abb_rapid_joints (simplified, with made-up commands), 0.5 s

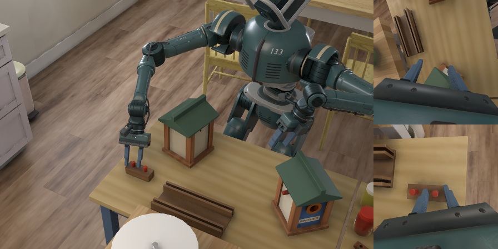R joints 77 36 -90 69 -102 50 9, 652 -195 49, 44 23 -87, 46 -89 -1, 38. L joints 106 77 -88 123 -78 79 -63, 405 264 252, 28 -28 -92, -88 30 -37, 63. Torso joints 392. Base. Camera 1513 751 1304, -60 -48 -64, -63 77 1
T_ROB_R: MoveAbsJ [76.8,35.7,-89.6,69.4,-101.6,49.9,9.2], v10, fine, tool0;
T_ROB_R: g_MoveTo 37.7;
T_ROB_L: MoveAbsJ [106.1,77.0,-88.2,123.3,-78.1,78.9,-63.0], v10, fine, tool0;
T_ROB_L: g_MoveTo 62.8;
Set_torso [392.3];
Set_base [0.0,0.0,0.0];

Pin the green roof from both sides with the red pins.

T_ROB_R: MoveAbsJ [76.7,35.8,-89.5,69.4,-101.5,49.8,9.0], v10, fine, tool0;
T_ROB_R: g_MoveTo 0.0;
Set_base [0.0,-0.2,0.0];
